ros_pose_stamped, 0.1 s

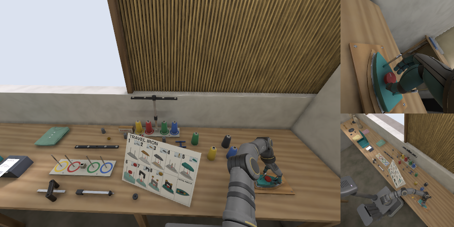R 423 -384 854, 0 0 -100, -84 -53 0, 36, tips 13 15 105, 17 63 105, 4 63 105. Base. Camera 27 162 1574, 80 3 -59, 4 -100 0
pose: {position: {x: 0.4228, y: -0.3845, z: 0.8538}, orientation: {x: 0.876, y: -0.482, z: 0.000, w: 0.000}}
gripper: {position: 0.0359}
thumb: {thumb_x: 0.0126, thumb_y: 0.0150, thumb_z: 0.1046}
index: {index_x: 0.0175, index_y: 0.0634, index_z: 0.1050}
middle: {middle_x: 0.0036, middle_y: 0.0634, middle_z: 0.1053}
base: {forward: 0.0000, left: 0.0000, turn_left: 0.000}

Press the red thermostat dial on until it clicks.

pose: {position: {x: 0.4234, y: -0.3849, z: 0.8552}, orientation: {x: 0.876, y: -0.482, z: 0.000, w: 0.000}}
gripper: {position: 0.0392}
thumb: {thumb_x: 0.0127, thumb_y: 0.0130, thumb_z: 0.1046}
index: {index_x: 0.0175, index_y: 0.0652, index_z: 0.1050}
middle: {middle_x: 0.0037, middle_y: 0.0653, middle_z: 0.1052}
base: {forward: 0.0000, left: -0.0002, turn_left: 0.000}
